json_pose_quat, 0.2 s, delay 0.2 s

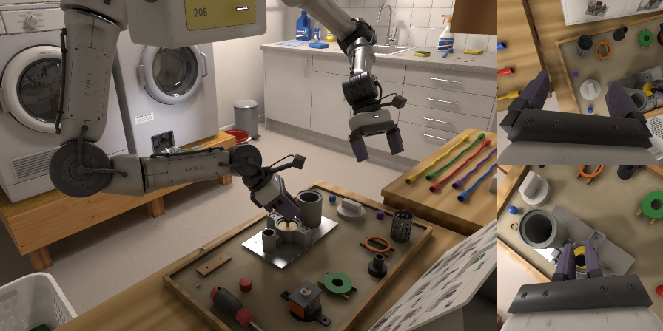R 297 -9 98, 46 45 -77, 70 -71 0, 18. L 388 230 192, 54 -25 -80, -42 -91 0, 94. Base. Camera 761 -579 570, -65 62 -43, 70 71 -4
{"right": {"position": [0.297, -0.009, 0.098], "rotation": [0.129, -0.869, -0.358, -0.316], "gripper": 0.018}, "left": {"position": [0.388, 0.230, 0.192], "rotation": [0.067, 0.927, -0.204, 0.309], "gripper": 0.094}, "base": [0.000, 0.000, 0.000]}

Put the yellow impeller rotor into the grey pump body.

{"right": {"position": [0.297, -0.009, 0.089], "gripper": 0.013}}
